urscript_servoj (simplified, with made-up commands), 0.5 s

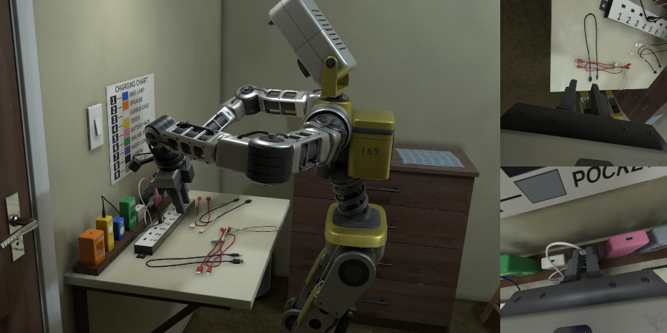R joints 91 15 -118 79 47 -52 89, 622 -68 94, 68 -1 -73, 0 -100 2, 11. L joints 108 77 -105 106 115 -87 28, 373 316 213, -10 -34 -93, 0 -94 35, 27. Torso joints 425. Base. Camera -22 1434 672, 19 -94 -29, -98 -21 3
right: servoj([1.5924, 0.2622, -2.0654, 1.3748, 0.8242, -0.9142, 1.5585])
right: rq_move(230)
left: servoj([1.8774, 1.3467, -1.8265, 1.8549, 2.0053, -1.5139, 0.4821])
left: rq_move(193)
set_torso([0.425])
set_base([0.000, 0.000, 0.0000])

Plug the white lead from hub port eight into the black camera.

right: servoj([1.5784, 0.2584, -2.0650, 1.3581, 0.8435, -0.9043, 1.5379])
right: rq_move(243)
left: servoj([1.8771, 1.3420, -1.8263, 1.8490, 2.0071, -1.5156, 0.4813])
set_torso([0.424])
set_base([0.000, 0.000, -0.0003])
